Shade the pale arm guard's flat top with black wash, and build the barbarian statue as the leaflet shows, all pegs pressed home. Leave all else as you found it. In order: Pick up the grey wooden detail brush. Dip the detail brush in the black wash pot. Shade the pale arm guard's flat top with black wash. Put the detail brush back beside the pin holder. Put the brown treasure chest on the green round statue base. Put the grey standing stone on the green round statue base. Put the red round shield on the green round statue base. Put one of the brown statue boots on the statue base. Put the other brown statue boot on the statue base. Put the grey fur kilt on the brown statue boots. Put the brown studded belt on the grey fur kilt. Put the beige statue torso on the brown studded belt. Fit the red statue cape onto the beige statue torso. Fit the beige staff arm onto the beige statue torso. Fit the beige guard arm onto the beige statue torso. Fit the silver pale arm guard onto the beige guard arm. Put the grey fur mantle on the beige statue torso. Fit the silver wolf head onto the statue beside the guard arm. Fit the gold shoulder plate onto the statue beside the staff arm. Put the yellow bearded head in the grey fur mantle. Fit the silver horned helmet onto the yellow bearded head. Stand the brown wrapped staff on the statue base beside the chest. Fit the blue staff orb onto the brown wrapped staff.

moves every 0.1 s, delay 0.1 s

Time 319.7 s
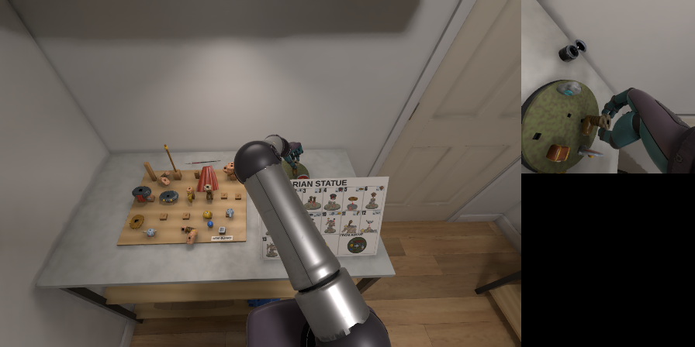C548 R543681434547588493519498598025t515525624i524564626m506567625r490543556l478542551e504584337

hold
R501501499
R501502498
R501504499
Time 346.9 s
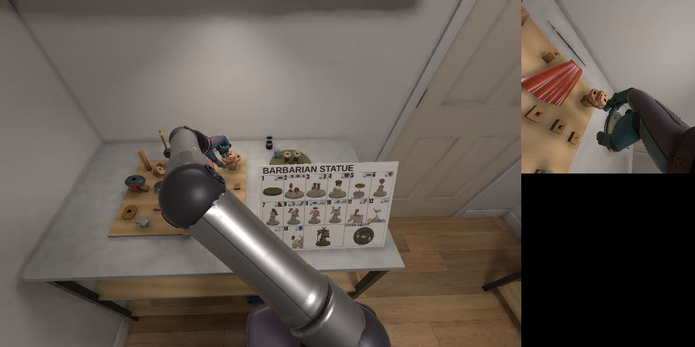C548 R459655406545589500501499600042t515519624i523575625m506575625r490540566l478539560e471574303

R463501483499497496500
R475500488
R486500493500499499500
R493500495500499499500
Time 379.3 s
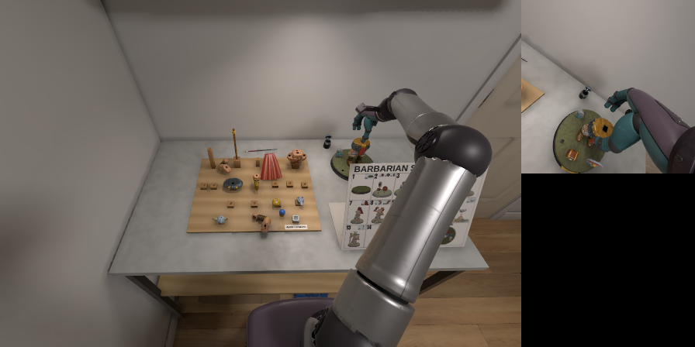C548 R587646431504600501495499600061t515509625i524584625m506585625r490540566l478539560e570565321

R428511495500501483500
R427511494501501482500
R426512494501501482500
R427512495500500482500
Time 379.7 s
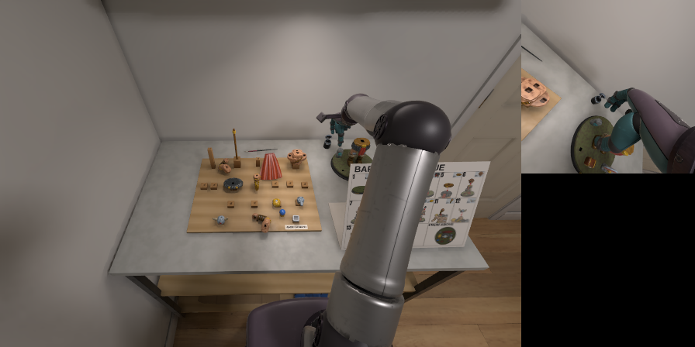C548 R567650429521598501496500600061t515509625i524584625m506585625r490540566l478539560e545558324

R429511495500500483500
R433509496500501484500
R443510496500501486500
R455511497500501488500
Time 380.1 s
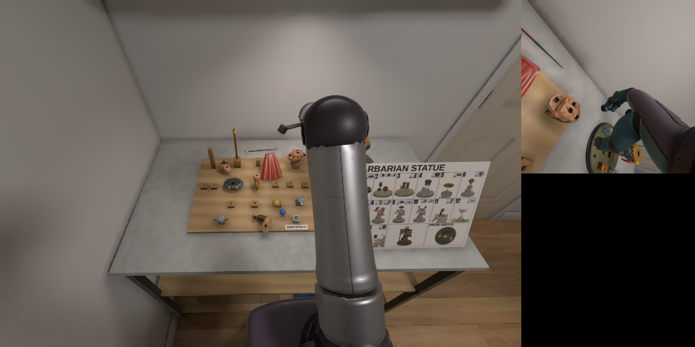C548 R544654428539592501497500600061t515509625i524584625m506585625r490540566l478539560e516560324

R471514498500500491500
R485517498500500493500
R495517498
R499513499
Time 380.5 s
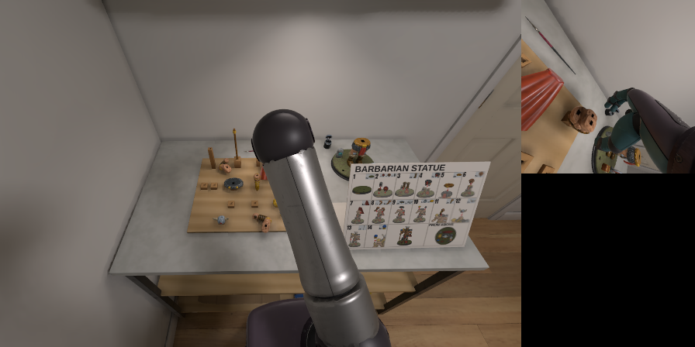C548 R535659428549587501497501600061t515509625i524584625m506585625r490540566l478539560e505566324

R501508499500500499500
hold
hold
hold
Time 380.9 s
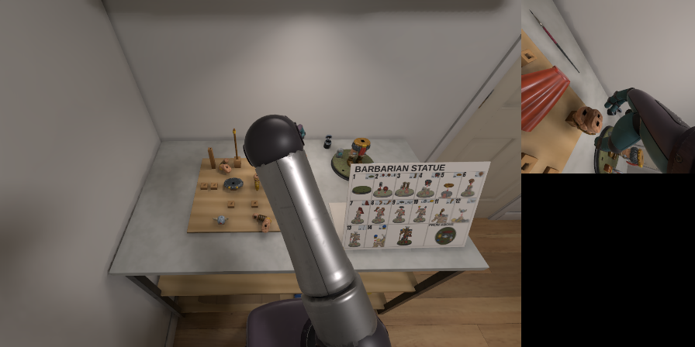C548 R535662428550587501497501600061t515509625i524584625m506585625r490540566l478539560e503568325

hold
hold
hold
R502499499
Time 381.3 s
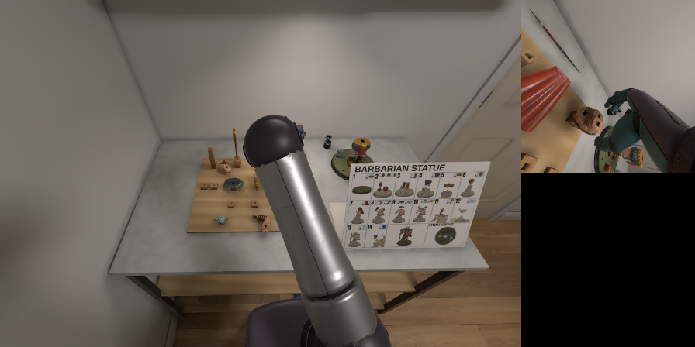C548 R535662428550587501497501600061t515509625i524584625m506585625r490540566l478539560e503568325

hold
hold
hold
R502504499
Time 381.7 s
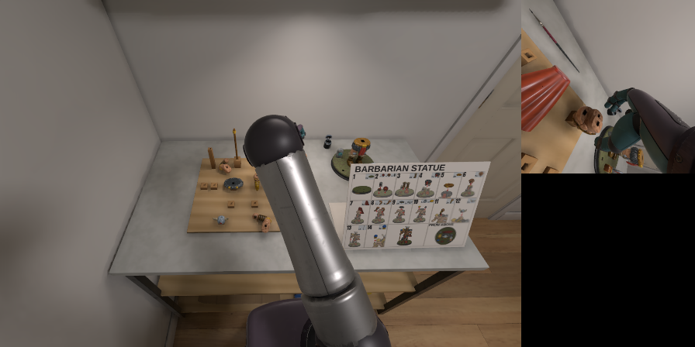C548 R535662428550587501497501600061t515509625i524584625m506585625r490540566l478539560e504568325

R502508499501500500500
R502515499
R501519499
R502519499
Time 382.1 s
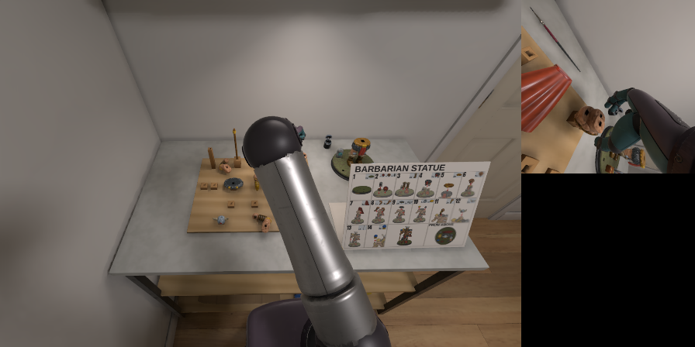C548 R535665428550587501497500600061t515509625i524584625m506585625r490540566l478539560e502570326

R502515500
R502510499
R501506499
hold
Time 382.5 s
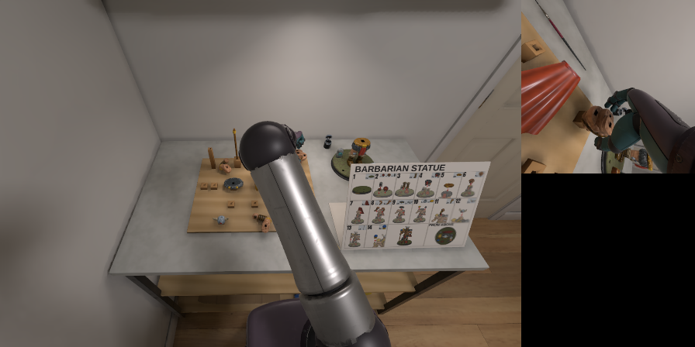C548 R536670428550587501497500600061t515509625i524584625m506585625r490540566l478539560e501573328

hold
hold
Rt500504500i500495500m500495500
hold
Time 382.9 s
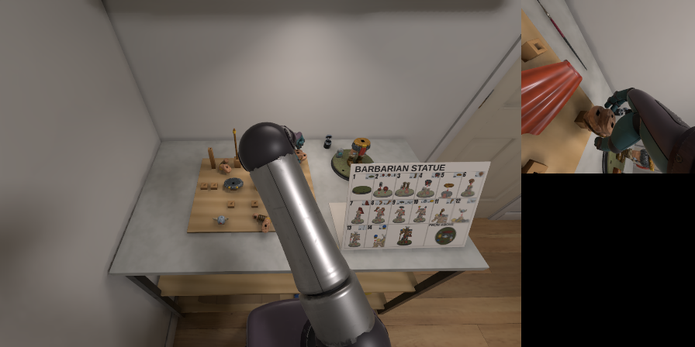C548 R536671428550587501497500600060t515509625i524584625m506585625r490540566l478539560e501573328

Rt500504500i500495500m500495500
Rt500504500i500495500m500495500
Rt500504500i500495500m500495500
Rt500504500i500495500m500495500
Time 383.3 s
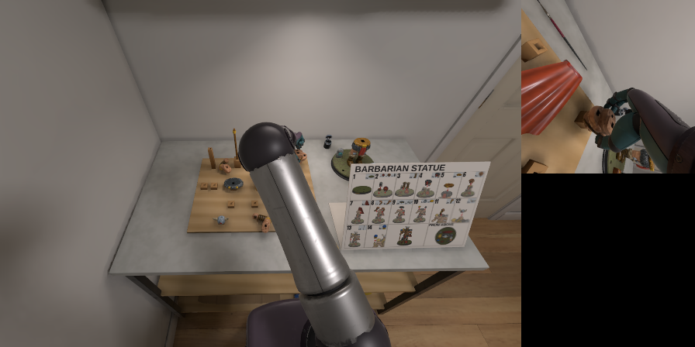C548 R536671428550587501497500600047t515515625i524576625m506577625r490540566l478539560e501573328

Rt500504500i500495500m500495500
Rt500504500i500495500m500495500
Rt500501500i500499500m500499500
Rt500509498i499496499m500496498r500500499l501500499
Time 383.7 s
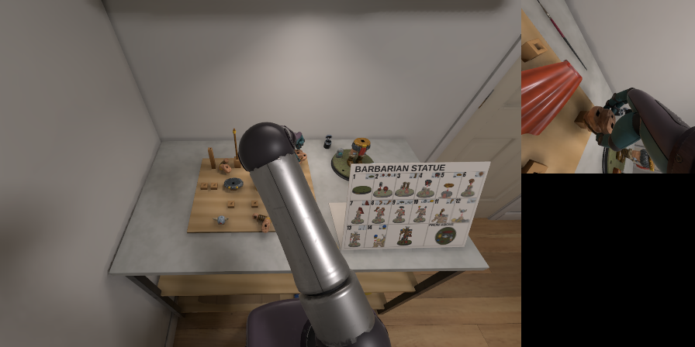C548 R535670428550587501497500600042t515516625i524573626m506573626r490540566l478539560e501573328

Rt501520496i499491498m500492497r500500497l501500497
Rt502527493i498487497m500488496
Rt502525494r500500497
Rt502525494i498485497m500486496r500500497l501500497
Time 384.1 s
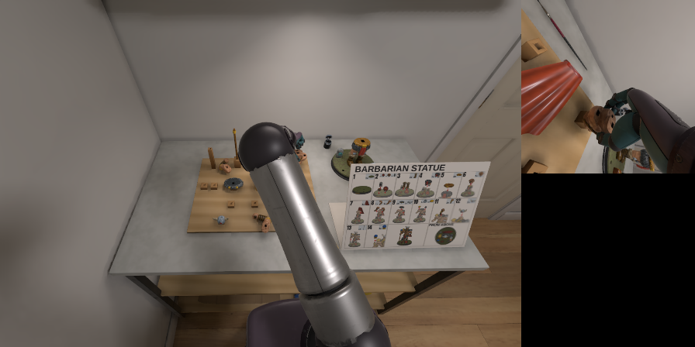C548 R536671428550587501497500600038t515519624i524573625m506573625r490540563l479539557e501573328

hold
Rr500500497
Rt501526493m500487496r500500497l500500498
R501493499
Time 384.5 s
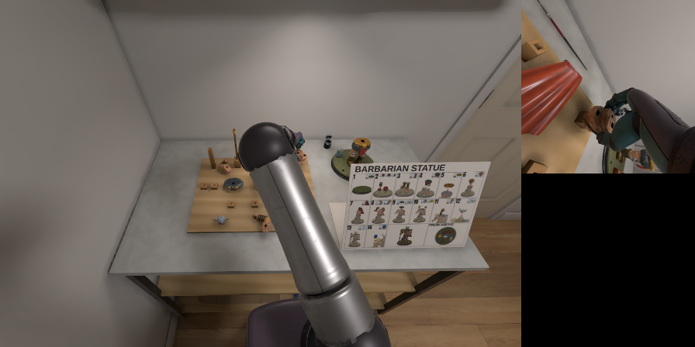C548 R536671428550587502497500600038t515519624i524572626m506572625r490540560l479539554e501573328

R501486499
R501477499r500501498l500501498
R501470499
R504467499
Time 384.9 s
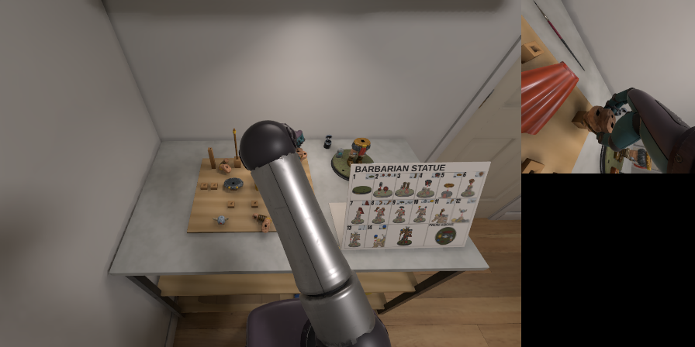C549 R535666428550587502497500600038t515519624i524572626m506572625r490540558l479540552e502570326

R508467499r499501499l500501499
R518471500
R529476501
R544476501r500502499l500501500
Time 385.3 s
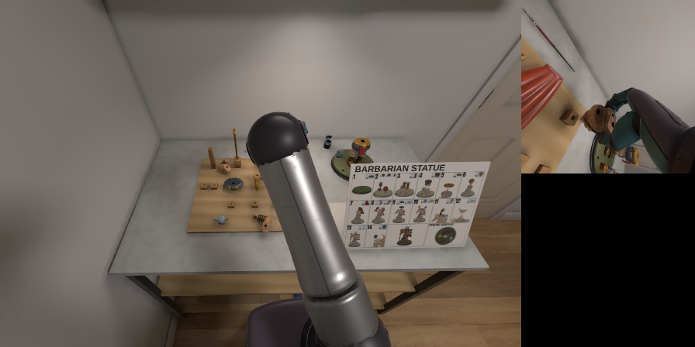C548 R539656428550587502497500600037t515520624i523571626m507572625r490541557l478541551e508564324

R555474501
R562471502501500500500
R565470502501499500500
R566470502
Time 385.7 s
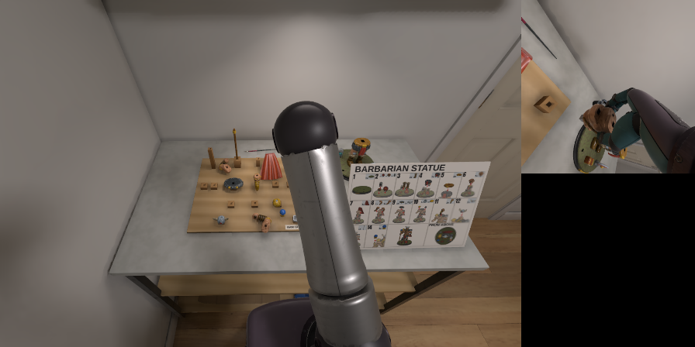C548 R556648429550586502497500600037t515520624i523571626m507572625r490543556l478542551e521559324

R566469502
R566469502
R565469502501499500500
R562471502
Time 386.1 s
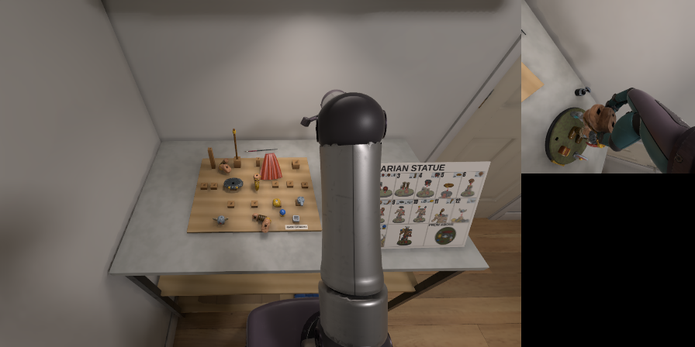C548 R578638430550586502497499600037t515520624i523571626m507572625r490543556l478542551e538556322

R557474502
R545483501
R533494500
R519506500
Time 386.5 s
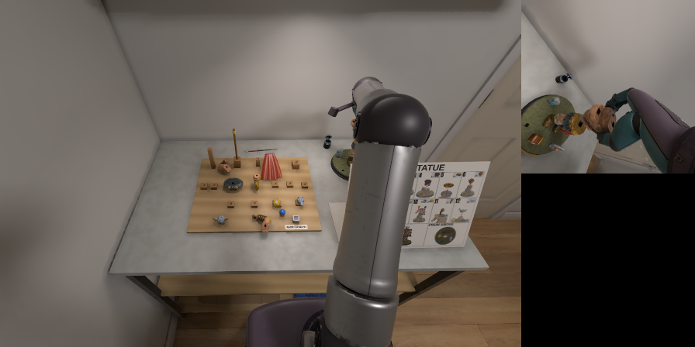C548 R596630431550586503496499600037t515520624i523571626m507572625r490543556l478542551e549557322

R509513500501500499500
R503513499
R500510498
hold
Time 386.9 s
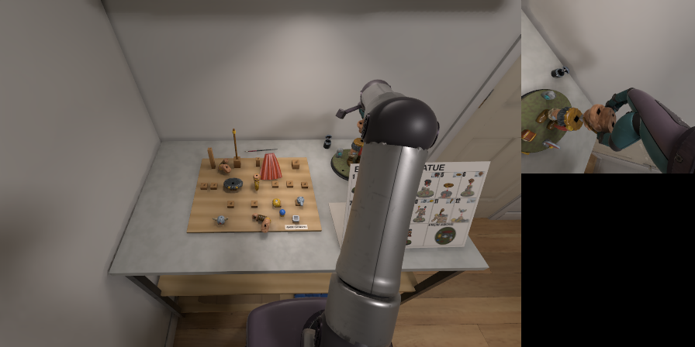C548 R599634432551586504496498600037t515520624i523571626m507572625r490543556l478542551e550558323

R500502499500500500500
Rt503525494i499487497m499488496
R499499499
hold
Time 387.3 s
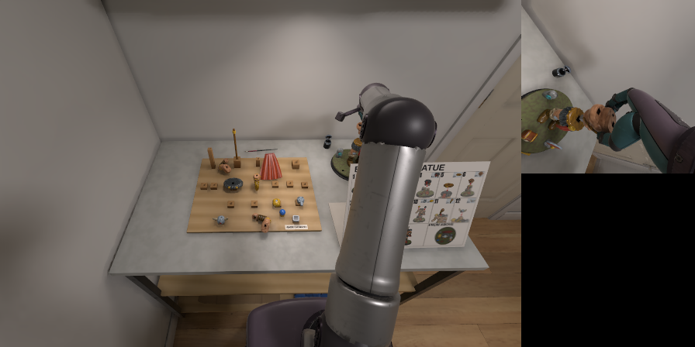C548 R599635432551586504496498600037t515520624i524571626m506572625r490543556l478542551e550559323

hold
hold
R500499499
R499499499
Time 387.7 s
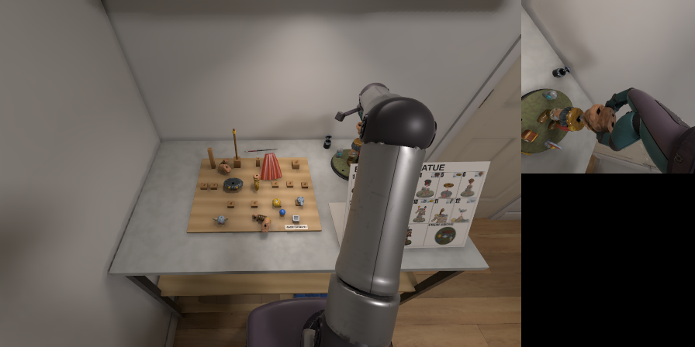C548 R599635431551586504496498600037t516520624i524571626m506572625r490543556l478542551e550558323

hold
hold
R500499499
R501501499499499499500
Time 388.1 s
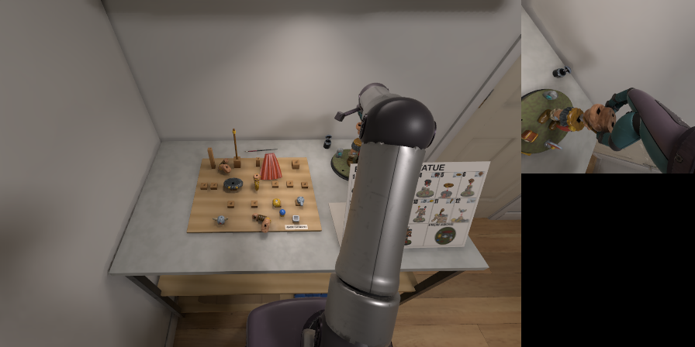C548 R599635431551586504496498600037t516520624i524571626m506572625r490543556l478542551e550558323

R502502499499498498500
R502504499499498498500
R502503499499498498500t501525494
R502503499499498498500
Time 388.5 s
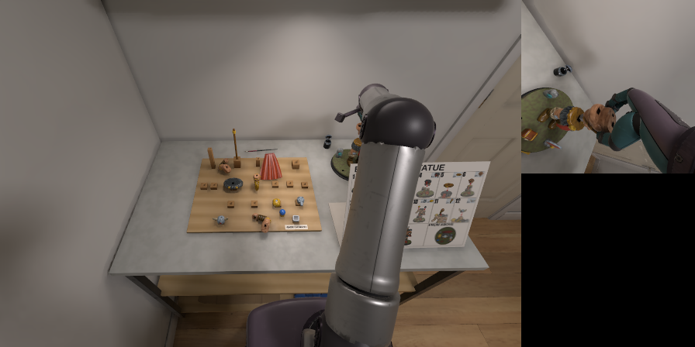C548 R600636432553585504494500600037t516520624i524571626m506572625r490543556l478542551e550559324

R502503499
hold
R501502499
R500501499
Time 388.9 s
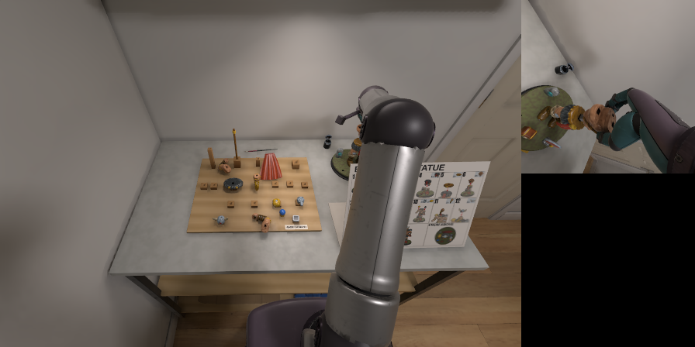C548 R600638432554584504492500600037t516520624i524571626m506572625r490543556l478542551e551560324

R500502499
hold
R500502499
hold
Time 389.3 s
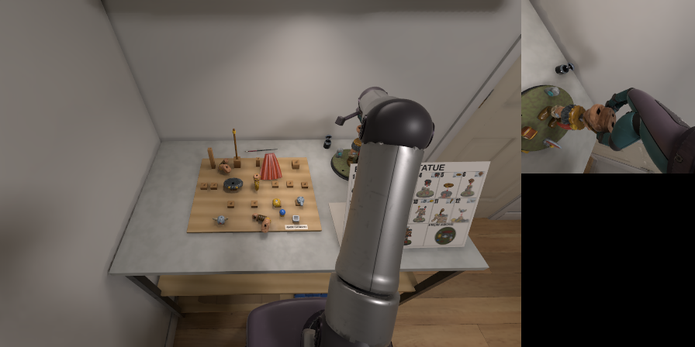C548 R600638432554584504492500600037t516520624i524571626m506572625r490543556l478542551e551560325

R500502498
R500502498
R500503499
R500503499
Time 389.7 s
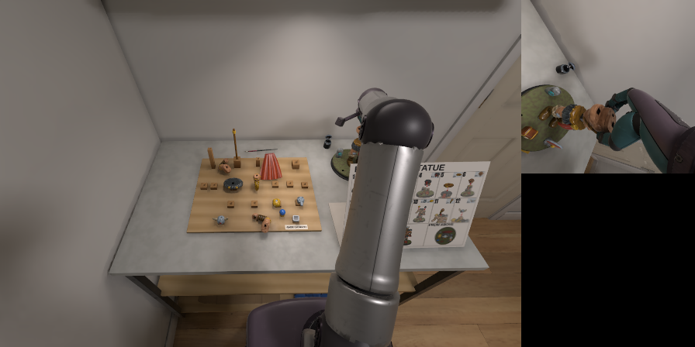C548 R600639432554584504492501600037t515520624i524571626m506572625r490543556l478542551e551560325

R500503499
R500502499
R500502499
R500502499
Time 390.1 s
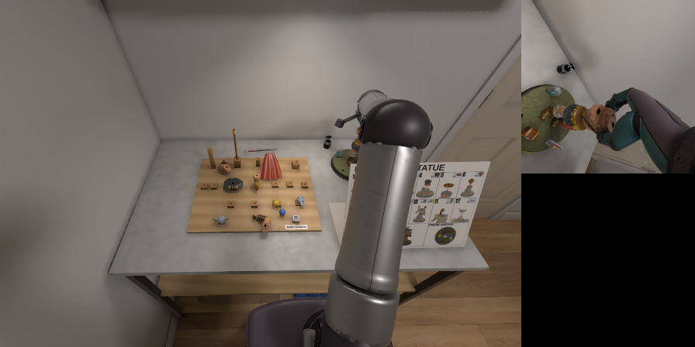C548 R601641432554584504492500600037t515520624i524571626m506572625r490543556l478542551e551561325

R500503499
R500505499
R500506499
R499506499
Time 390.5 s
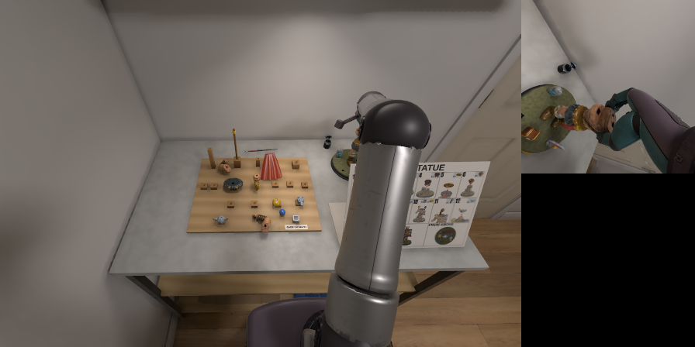C548 R601643432554584504492501600037t515520624i524571626m506572625r490543556l478542551e551561326

R499505499
R500504499
R500503499
R500502499
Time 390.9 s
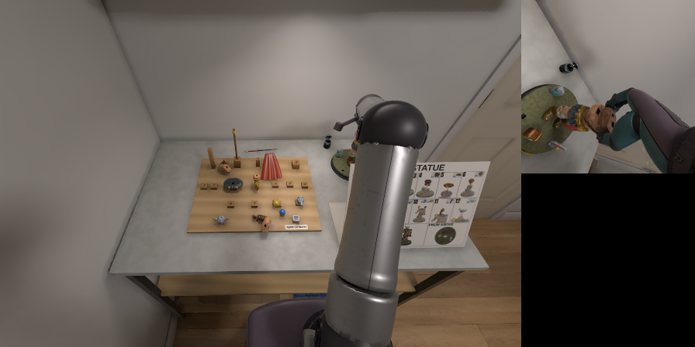C548 R601644432554584504492501600037t515520624i524571626m506572625r490543556l478542551e550562327

R500502498
R500502498
hold
R499501499
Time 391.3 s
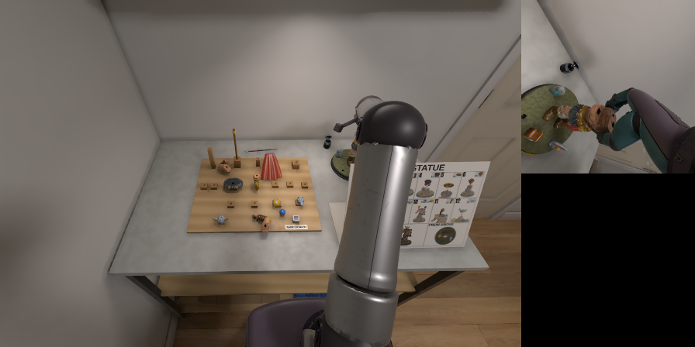C548 R601645432554584504492500600037t515520624i524571626m506572625r490543556l478542551e550562327

hold
R499501499
hold
hold
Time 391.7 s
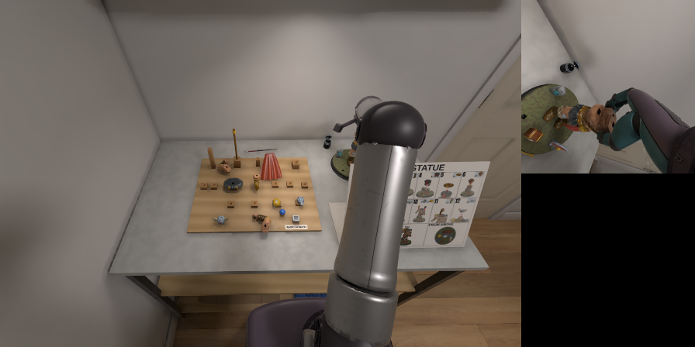C548 R600645432554584504492500600037t515520624i524571626m506572625r490543556l478542551e550562327

R500499499
hold
hold
hold
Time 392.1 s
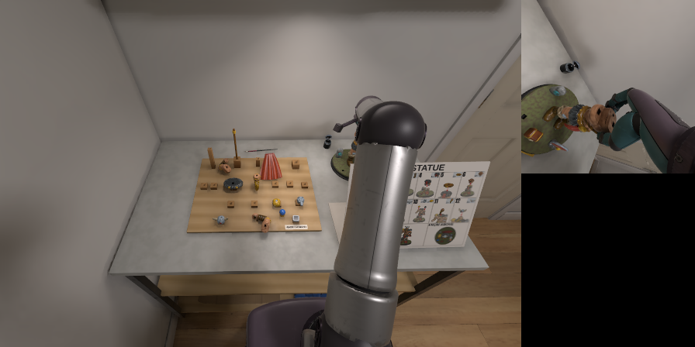C548 R600645432554584504492500600037t515520624i524571626m506572625r490543556l478542551e550562327

hold
hold
hold
hold
